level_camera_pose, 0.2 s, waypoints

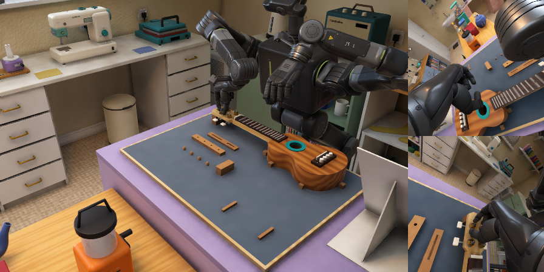R 59 599 1204, -3 100 5, -44 -5 90, 8, tips 15 30 124, 15 63 125, 6 44 75, -10 40 66, -21 39 60. L 215 483 1007, -1 100 0, 77 0 64, 10, tips 17 -29 106, 17 -65 108, 6 -43 74, -10 -40 66, -21 -39 59. Base. Camera 686, 0 51 86, 100 1 0
R515650551497600505456495590008t500500500i500500500m500500500r500500500l500500500 L554621502499600500577500564010t500500500i500500500m500500500r500500500l500500500 B500500500

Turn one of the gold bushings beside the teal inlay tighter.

R515650551497600505456495590003t500504500i500495500l501500500
